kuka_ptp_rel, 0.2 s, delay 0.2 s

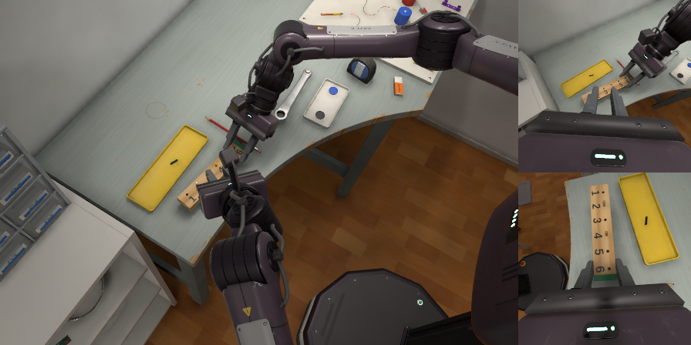R joints 61 34 -68 59 -62 7 -149, 617 -141 45, 15 55 -82, 97 -26 0, 39. L joints 50 35 -54 102 -48 -31 -109, 591 -2 190, 56 -53 -64, -72 -69 -6, 22. Torso joints 753. Camera 421 311 893, 13 -44 -89, -91 -41 7

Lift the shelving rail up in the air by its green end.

R: PTP_REL {A1 -0.21, A2 2.96, A3 1.42, A4 7.42, A5 3.01, A6 -5.58, A7 3.32}
R: GRIP(29.7)
L: PTP_REL {A1 4.64, A2 -7.91, A3 -2.02, A4 -11.18, A5 -2.46, A6 -0.77, A7 -0.55}
